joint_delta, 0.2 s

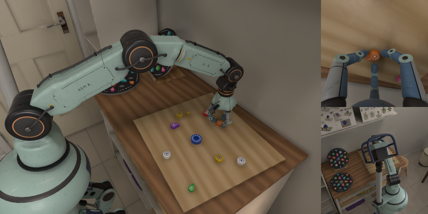R joints 15 54 57 3 61 -92, 617 -174 38, 0 0 -100, 25 97 0, 38, tips 0 -27 147, 23 13 147, -23 13 146. Torso joints 258. Base. Camera 66 -633 721, 37 66 -66, 85 -52 -5

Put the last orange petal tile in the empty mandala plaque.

R500505501500493500499t500500500i500500500m500500500 B500500500
